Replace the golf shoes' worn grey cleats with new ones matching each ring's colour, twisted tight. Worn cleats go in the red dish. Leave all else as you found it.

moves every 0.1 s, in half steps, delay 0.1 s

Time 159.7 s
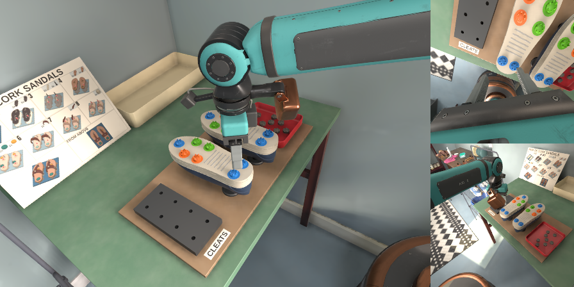C543 R501610352500600500497500600068

R569436478
R558458482
R537476489
R521488494
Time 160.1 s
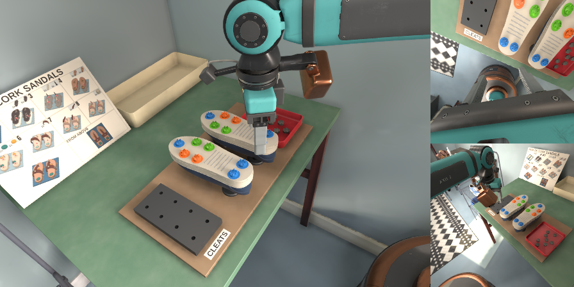C543 R512597349500600500497500600070

hold
hold
hold
hold
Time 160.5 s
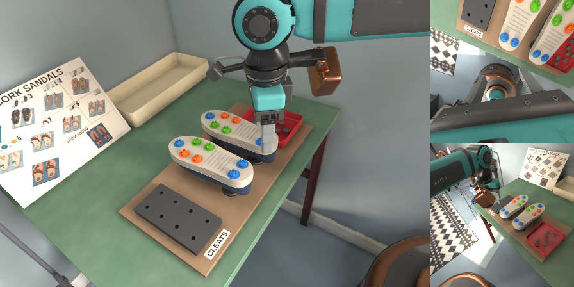C543 R514596348500600500497500600070

hold
hold
hold
hold
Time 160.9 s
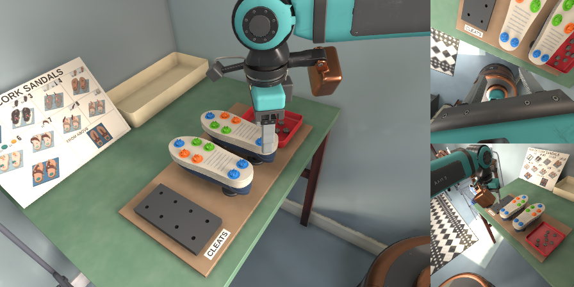C543 R514596348500600500497500600070

hold
hold
hold
hold
